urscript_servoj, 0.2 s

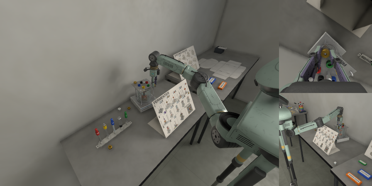R joints 41 108 -87 54 103 -103 165, 852 -135 230, 0 0 -100, -51 86 0, 24. Torso joints 614. Base. Camera 218 563 862, 61 -51 -61, -67 -74 -4
servoj([0.7112, 1.8867, -1.5125, 0.9476, 1.8027, -1.8011, 2.8841])
rq_move(204)
set_torso([0.614])
set_base([0.000, 0.000, 0.0000])

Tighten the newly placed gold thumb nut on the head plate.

servoj([0.7094, 1.8872, -1.5127, 0.9393, 1.8008, -1.8030, 2.8788])
rq_move(232)
